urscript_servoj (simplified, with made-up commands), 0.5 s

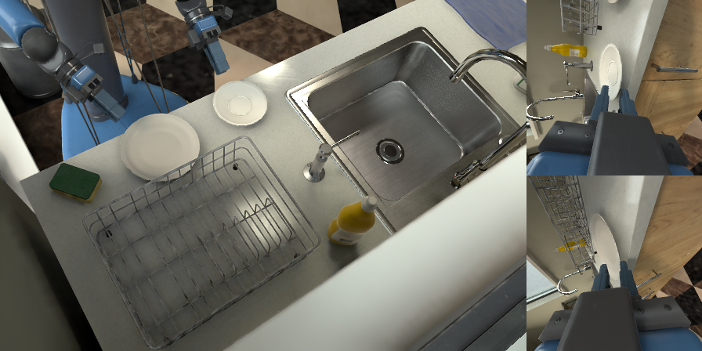R joints -5 -39 120 28 -21 58, 381 -152 47, 86 24 -45, -43 -13 -89, 21. L joints -17 -32 116 -18 -20 -71, 421 138 47, 89 -16 -42, -42 8 -91, 21. Torso joints 785. Camera 989 -376 998, -25 37 -89, 66 74 12
right: servoj([-0.0869, -0.6765, 2.0950, 0.4928, -0.3636, 1.0164])
right: rq_move(198)
left: servoj([-0.2885, -0.5661, 2.0270, -0.3070, -0.3436, -1.2349])
left: rq_move(198)
set_torso([0.785])

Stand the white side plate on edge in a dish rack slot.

right: servoj([-0.1277, -0.5843, 1.9869, 0.4202, -0.3314, 1.1003])
left: servoj([-0.2710, -0.4713, 1.9074, -0.2820, -0.3143, -1.2634])
